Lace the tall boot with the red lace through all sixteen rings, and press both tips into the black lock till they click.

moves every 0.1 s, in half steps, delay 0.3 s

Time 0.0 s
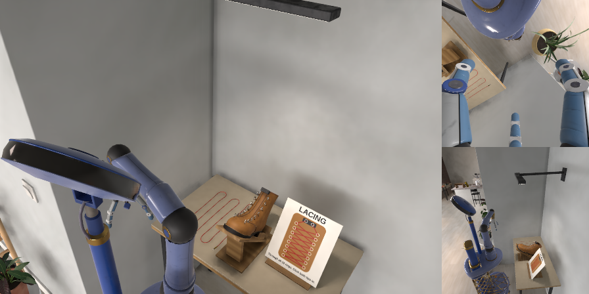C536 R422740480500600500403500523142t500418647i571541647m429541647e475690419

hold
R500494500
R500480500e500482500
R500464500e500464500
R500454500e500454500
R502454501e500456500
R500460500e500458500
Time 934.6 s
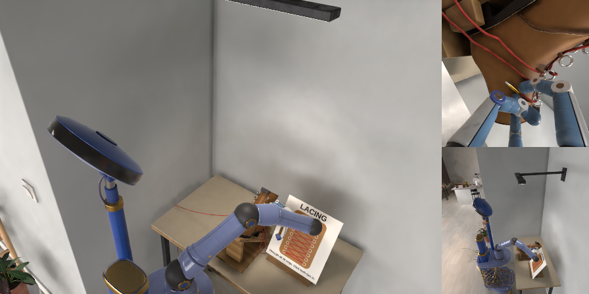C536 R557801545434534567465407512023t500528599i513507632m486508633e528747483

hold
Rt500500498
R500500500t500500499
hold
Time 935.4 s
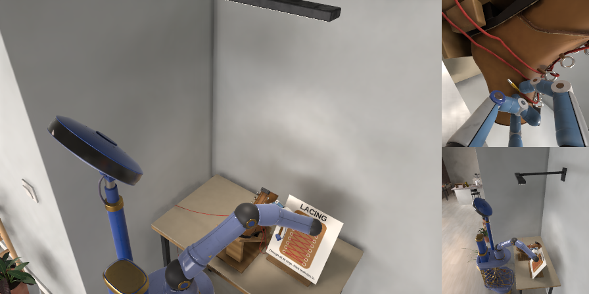C536 R557802545434534567465407512023t500527598i513507632m486508633e528747483

Rt500499498
Rt500499499
Rt500499499
Rt500500499
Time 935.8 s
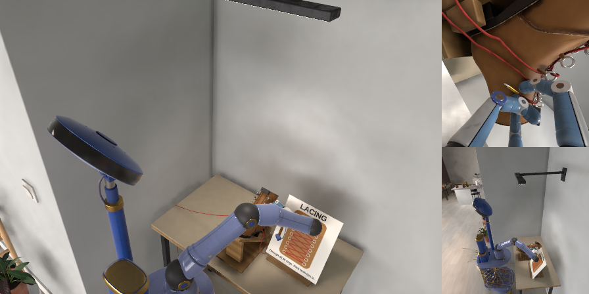C536 R557802545434534567465407512023t500528599i513508632m486508633e528747483

hold
Rt500501500
Rt500500501
Rt500500502
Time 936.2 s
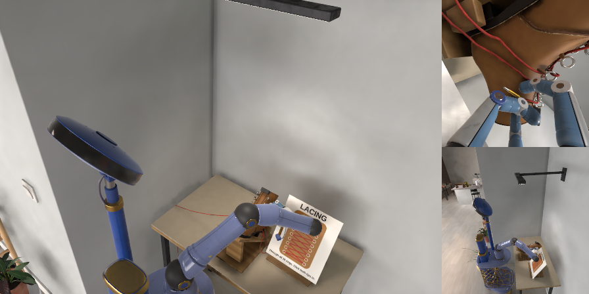C536 R557802545434534567465407512023t500527598i513508632m486508633e528747483

Rt500500502
hold
Rt500500498
Rt500499498
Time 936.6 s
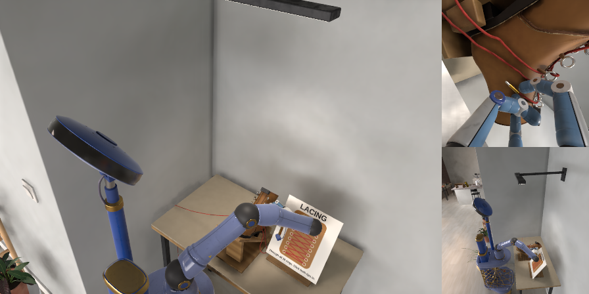C536 R557802545434534567465407512023t500527599i513508632m486508633e528747483

hold
hold
hold
Rt500501500
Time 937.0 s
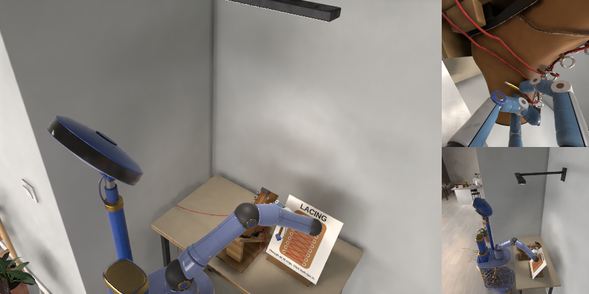C536 R557802545434534567465407512022t500527598i513508632m486508633e528747483

Rt500501501
hold
Rt500501502
hold
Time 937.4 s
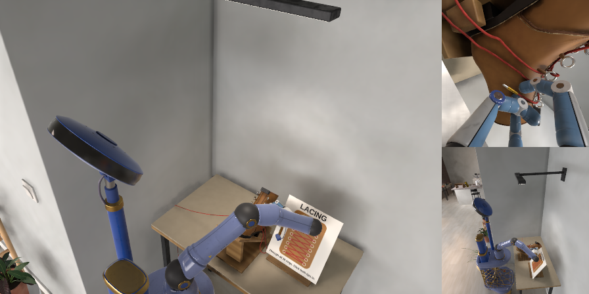C536 R557802545434534567465407512023t500527598i513508632m486508633e528747483

Rt500499498
Rt500499499
Rt500499499
Rt500500499
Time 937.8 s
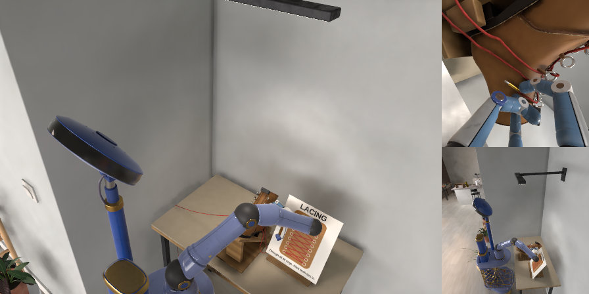C536 R557802545434534567465407512023t500528600i513508632m486508633e528747483

Rt500500499
Rt500501500
Rt500500501
Rt500500502
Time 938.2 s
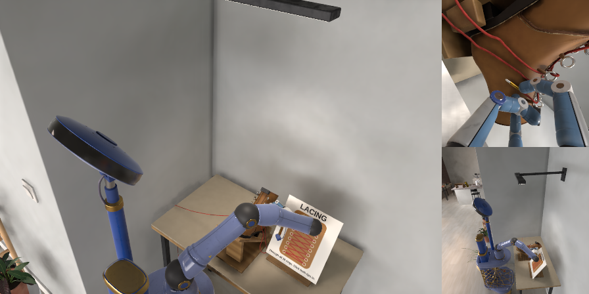C536 R557802545434534567465407512023t500527598i513508632m486508633e528747483

Rt500500502
hold
Rt500500498
Rt500499498
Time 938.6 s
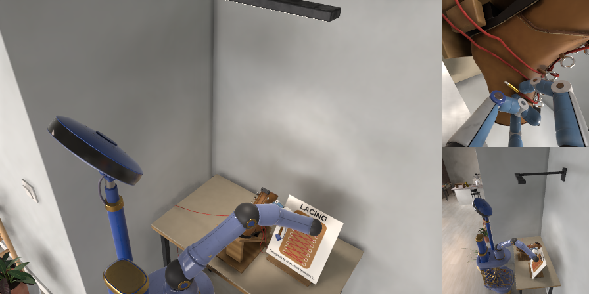C536 R557802545434534567465407512023t500527599i513508632m486508633e528747483

hold
hold
hold
Rt500501500
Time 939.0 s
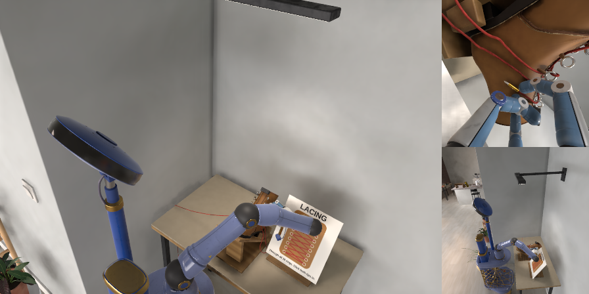C536 R557802545434534567465407512022t500527598i513508632m486508633e528747483

Rt500501501
R500502500
R503508497505500498500t500501502
R507512494509500495500
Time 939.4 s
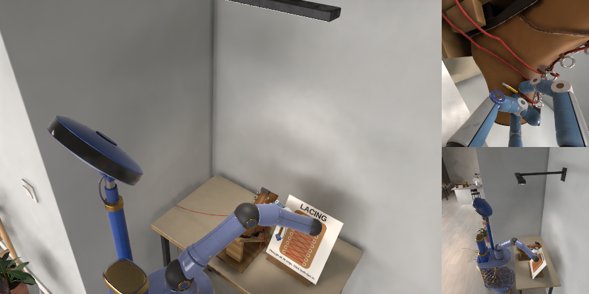C536 R557802545434534567465407512023t500527598i513508632m486508633e528747483

R506510496506502496500t500499498
R503504499t500499499
R500500500501500498500
Rt500500499
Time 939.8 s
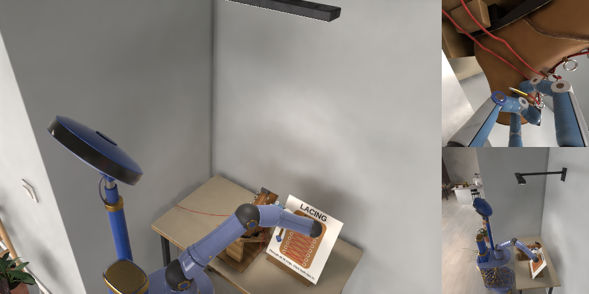C536 R558804545435533569463408509023t500528599i513508632m486508633e529747483

Rt500500499
Rt500500499
Rt500500501
R499500502t500500502
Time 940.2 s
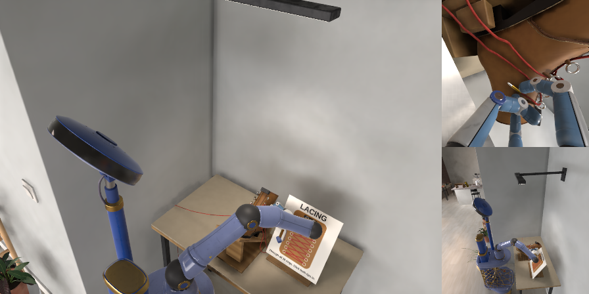C536 R558804545435533569462408508023t500527598i513508632m486508633e529747483

Rt500501502
R497502503
Rt500500498
R497500503t500499499
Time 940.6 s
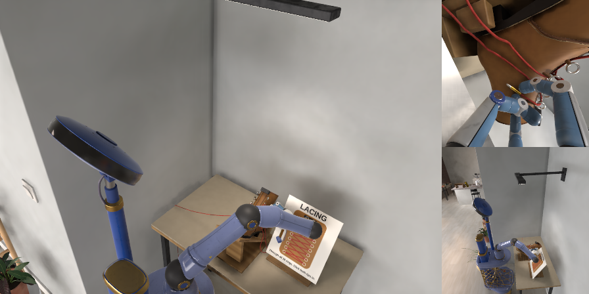C536 R558804545435533569462408508023t500527599i513508632m486508633e529747483

hold
R497500503t500499499
hold
R500500500t500501500
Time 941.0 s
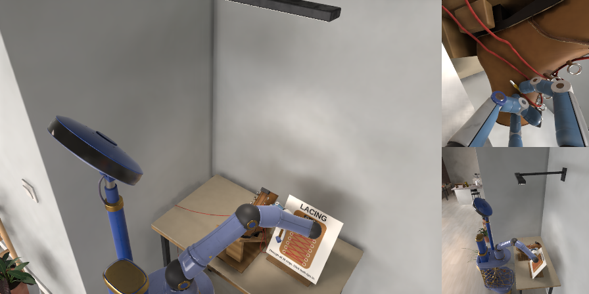C536 R558804545435533569462408508023t500527598i513507632m486508633e528747483

Rt500501501
Rt500501502
Rt500500502
hold
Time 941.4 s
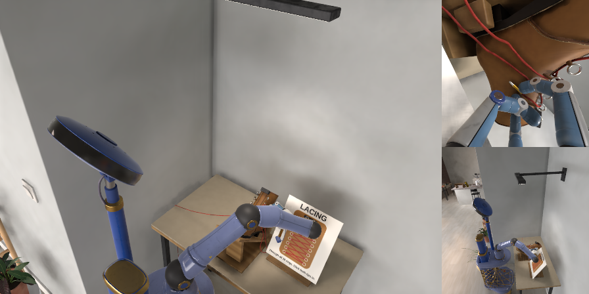C536 R558804545435533569462408508023t500527598i513507632m486508633e529747483

Rt500499499
hold
hold
Rt500500499
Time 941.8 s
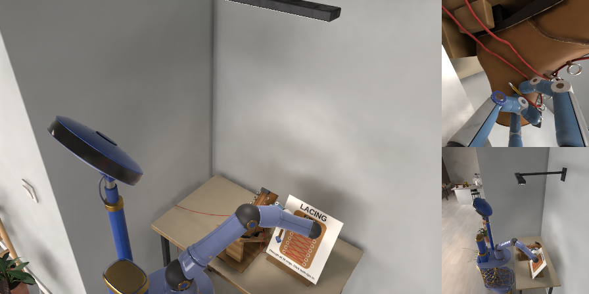C536 R558804545435533569462408508023t500527600i513507632m486508633e529747483

hold
hold
Rt500500501
Rt500501502
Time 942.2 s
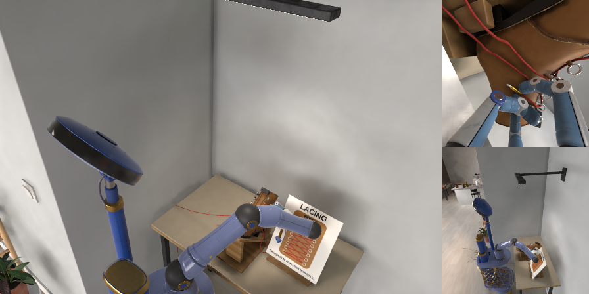C536 R558804545435533569462408508022t500527598i513507632m486508633e529747483

R500498500
R503498499501500503500
Rt500499499
R501498498
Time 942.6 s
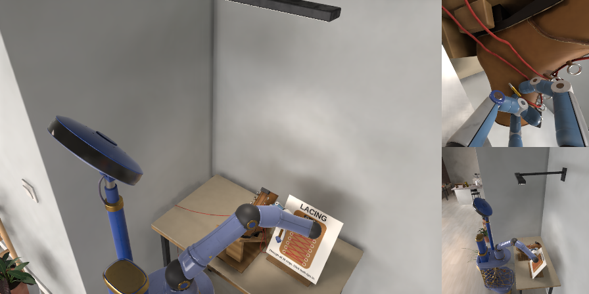C536 R558804545435533569462408508023t500527599i513507632m486508633e528747483

R498498499
R497500501t500500499
hold
R499500502
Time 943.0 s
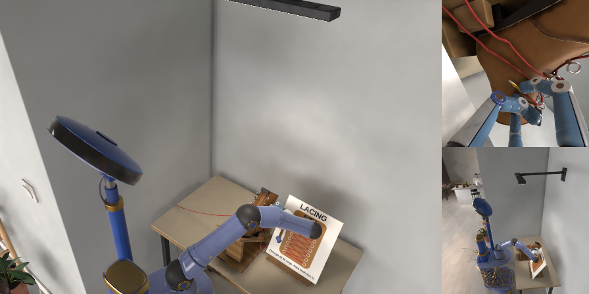C536 R558804545435532569463407508023t500527598i513508632m486508633e529748483

Rt500500501
hold
Rt500501502
hold
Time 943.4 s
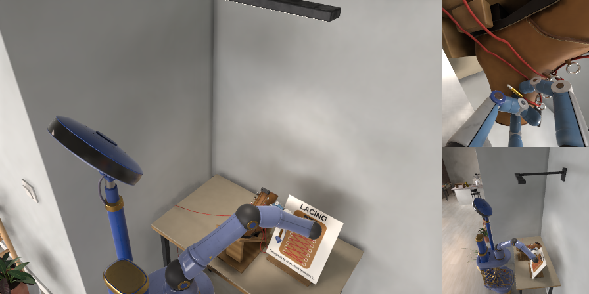C536 R558804545435532569463407508023t500527598i513508632m486508633e529748483

Rt500500498
Rt500499499
hold
Rt500499499
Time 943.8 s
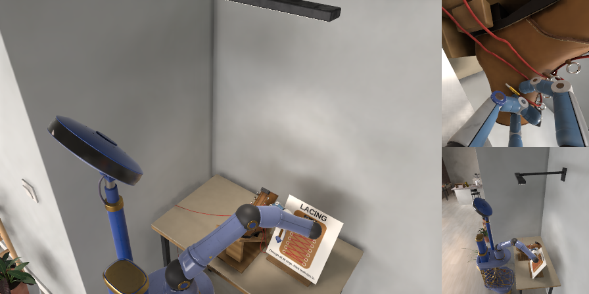C536 R558804545435532569463407508023t500528600i513508632m486508633e529748483

Rt500500499
R500500500t500501500
R501500498
R503500497t500501502
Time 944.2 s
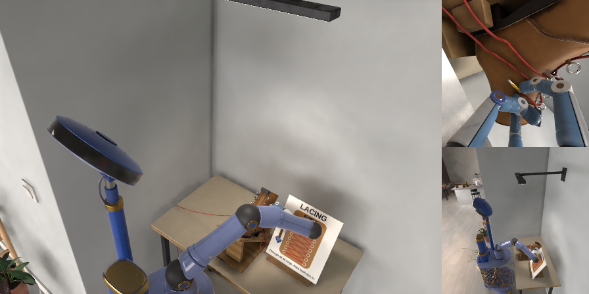C536 R558804545435532569463407508022t500527598i513508632m486508633e529748483

R503504497t500500502
R502506501
R499504502t500499499
R497500503
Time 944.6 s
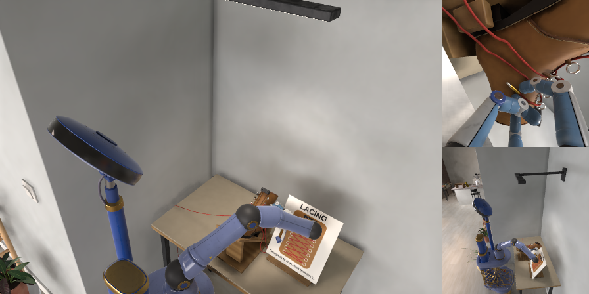C536 R558804545435532569463407508023t500528599i513508632m486508633e529748483

hold
Rt500500499
hold
hold
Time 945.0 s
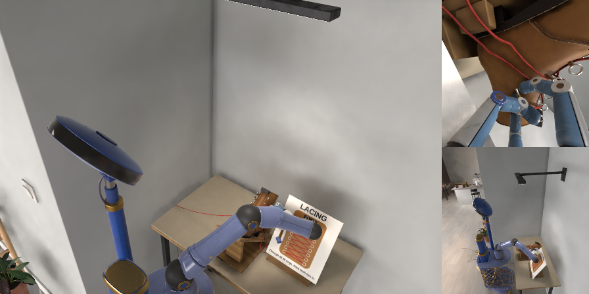C536 R558805545435532569463407508023t500527599i513507632m486508633e529748483

Rt500500501
hold
Rt500501502
hold
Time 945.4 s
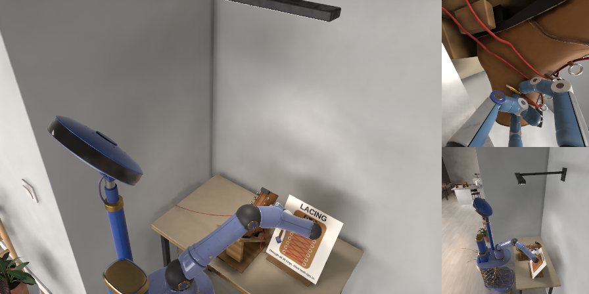C536 R558805545435532569463407508023t500527598i513507632m486508633e529748483

Rt500500498
Rt500499499
hold
Rt500499499
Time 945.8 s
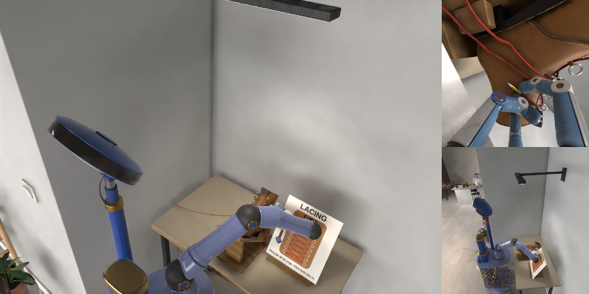C536 R558805545435532569463407508023t500528599i513507632m486508633e529748483

R501500498t500500499
R503498497t500501500
hold
Rt500501501
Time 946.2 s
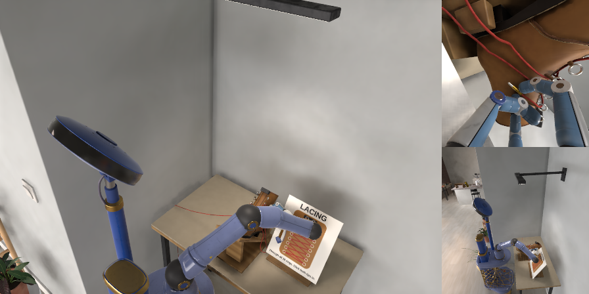C536 R558805545435532569463407508022t500527598i513507632m486508633e529748483

R497500501t500500502
R497500503
Rt500499499
Rt500499499
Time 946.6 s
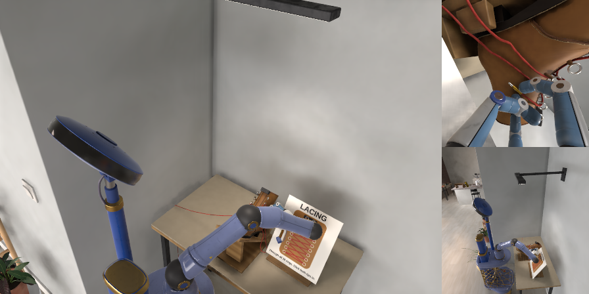C536 R558804545435532569463407508023t500528599i513508632m486508633e529748483

Rt500499499
Rt500500499
hold
hold
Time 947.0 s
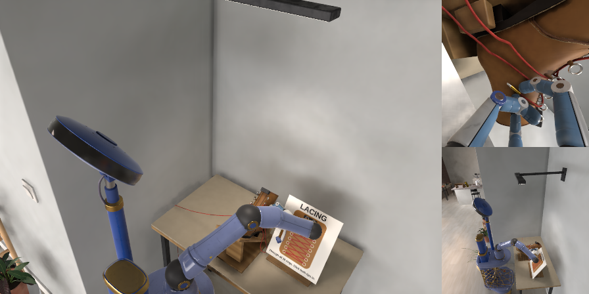C536 R558805545435532569463407508023t500527598i513507632m486508633e529748483

Rt500500501
Rt500500502
Rt500501502
hold
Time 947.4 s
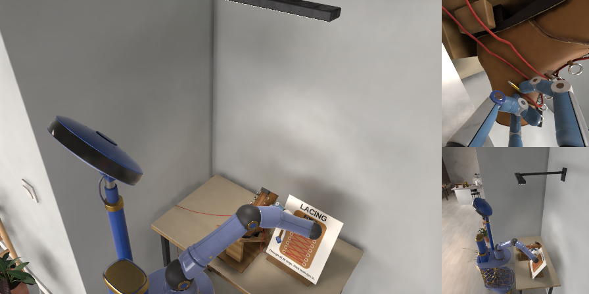C536 R558805545435532569463407508023t500527598i513507632m486508633e529748483

Rt500500498i496498501m503498501
Rt500499499m504498501
Rt500499499m504498500
Rt500499499i496498500m505497498
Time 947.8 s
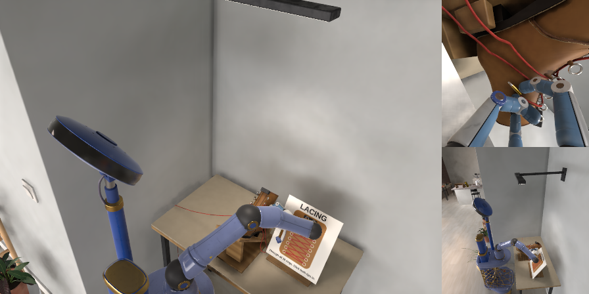C536 R558805545435532569463407508023t500528599i513507632m487508633e529748483

Ri496498501m505497498
Rt500501500i496498500m505497498
Rt500501501i495498498m505497498
Rt500501502m506497497
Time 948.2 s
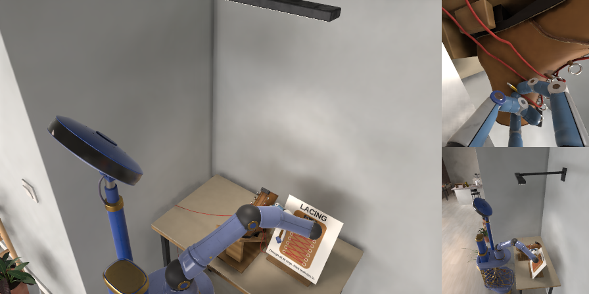C536 R558804545435532569463407508016t500527598i509505633m491505633e529748483

hold
hold
Rt500499498
R501498498t500499499m505499496
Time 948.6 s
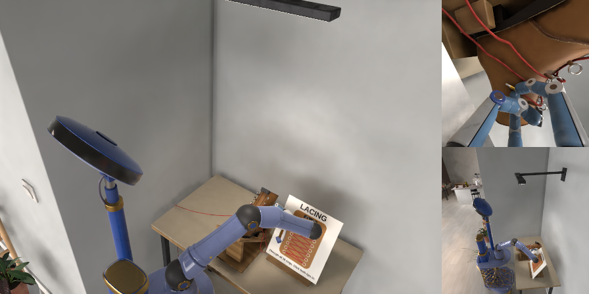C536 R558804545435532569463407508014t500528599i508503633m492504633e529748483

R502494495t500499499
R502488495
R500484496
hold
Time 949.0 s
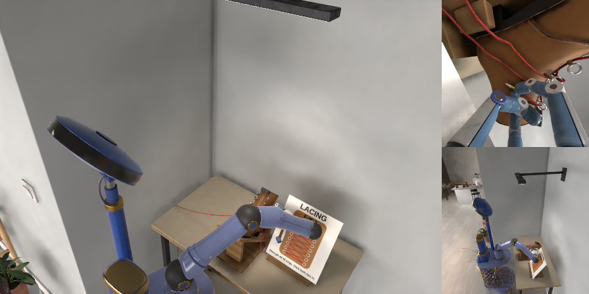C536 R558804544435532569463407508013t500527598i508503633m492503633e529748482

R498496499
hold
hold
R501486494489508491500
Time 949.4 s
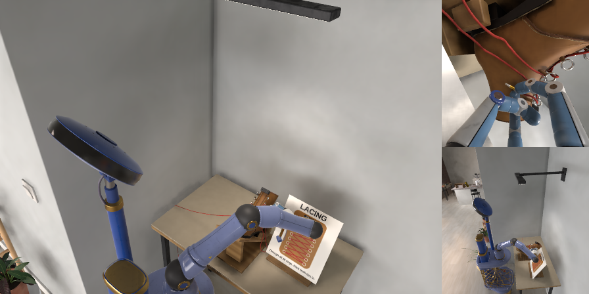C536 R558802544435532569463407508013t500527598i508503633m492503633e529747482

R501474487475516482500
R499462482464522473500
R499456482457526468500
R492452483458520457500
R484452486459510449500
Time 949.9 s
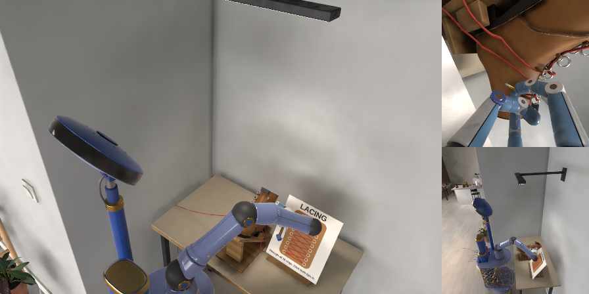C536 R559799542444545569457413522013t500526598i508503633m492503633e519737481

R480456491462504448500
R479460493463506450500
R477466496467524466500
R477476503474544484500
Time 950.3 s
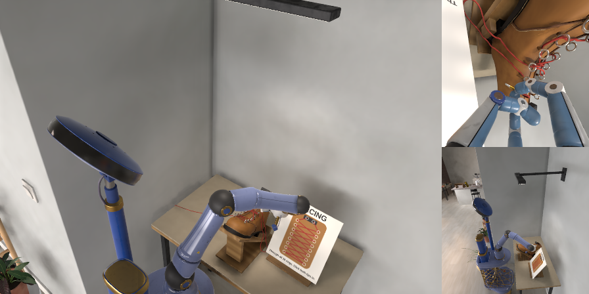C536 R557790539472577557437440550013t500527598i508503633m492503633e497723478

R476482505481558494500
R474486508482560496500
R474488510481562498500
R475490511483562499500
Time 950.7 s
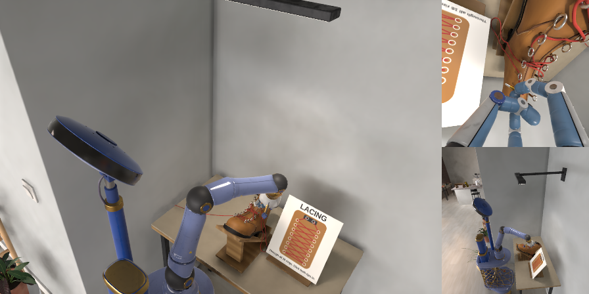C536 R553785538500591541442466574013t500526598i508503633m492503633e482717472

R478492510491564505500
R481496509500562511500
R485498509505562513500
R487500509509562513500
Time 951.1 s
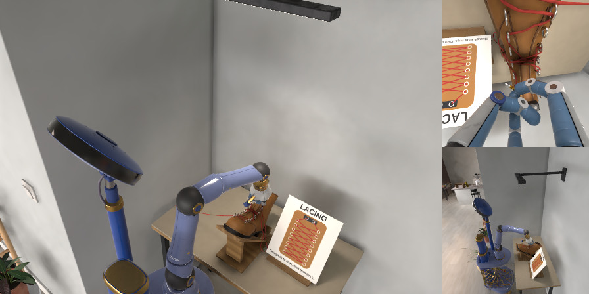C536 R548782539517595525488476596013t500527598i508503633m492503633e477716470

R485500509511562514500
R485500509510562516500
R488500508510560516500
R487502509511562514500
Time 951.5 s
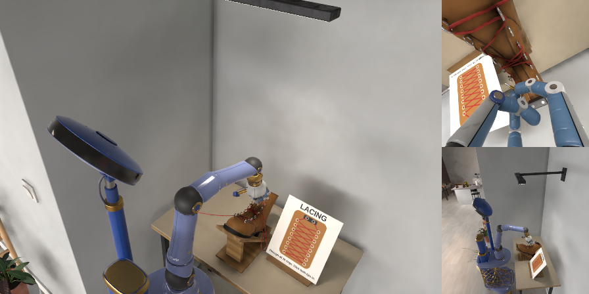C536 R545782541519596523529472592013t500527598i508503633m492503633e476716470

R487502509511564514500
R487502509511562514500
R489504510510562516500
R489504510509562515500
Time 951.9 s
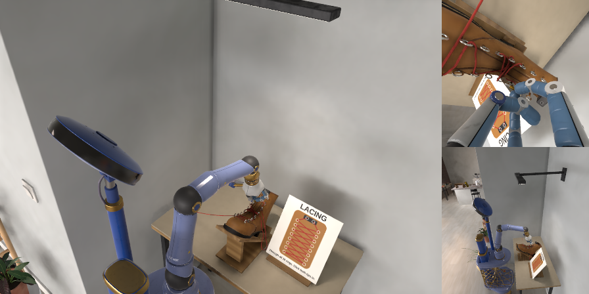C536 R542782543519596522569471567013t500527598i508503633m492503633e475716470

R491506511506562516500
R491506511504562515500
R491506511504562515500
R491506511507562514500
